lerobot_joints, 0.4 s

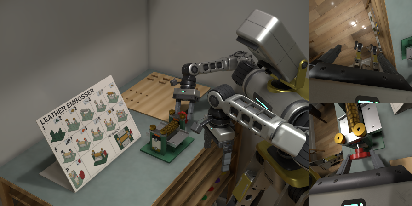R joints 117 125 -120 134 102 -68 -23, 272 -328 86, 35 52 -78, 57 -78 -26, 55. L joints 123 45 -97 111 -62 97 -113, 369 165 263, 0 0 -100, 0 -100 0, 110. Torso joints 414. Base. Camera 862 1045 1045, -27 -81 -51, -95 32 -1
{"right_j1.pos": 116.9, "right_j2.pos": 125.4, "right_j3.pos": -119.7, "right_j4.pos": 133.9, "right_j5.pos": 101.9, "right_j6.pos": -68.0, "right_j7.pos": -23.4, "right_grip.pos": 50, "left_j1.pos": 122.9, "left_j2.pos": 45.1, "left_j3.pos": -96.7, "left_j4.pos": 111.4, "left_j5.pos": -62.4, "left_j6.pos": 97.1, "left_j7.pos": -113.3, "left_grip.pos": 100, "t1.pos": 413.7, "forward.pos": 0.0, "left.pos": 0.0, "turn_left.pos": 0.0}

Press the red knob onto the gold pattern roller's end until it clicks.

{"right_j1.pos": 117.6, "right_j2.pos": 121.0, "right_j3.pos": -121.8, "right_j4.pos": 133.7, "right_j5.pos": 100.7, "right_j6.pos": -64.9, "right_j7.pos": -19.9, "right_grip.pos": 41, "left_j1.pos": 122.6, "left_j2.pos": 45.1, "left_j3.pos": -96.9, "left_j4.pos": 111.0, "left_j5.pos": -62.6, "left_j6.pos": 97.1, "left_j7.pos": -113.7, "left_grip.pos": 100, "t1.pos": 413.7, "forward.pos": -0.3, "left.pos": -0.2, "turn_left.pos": -0.1}
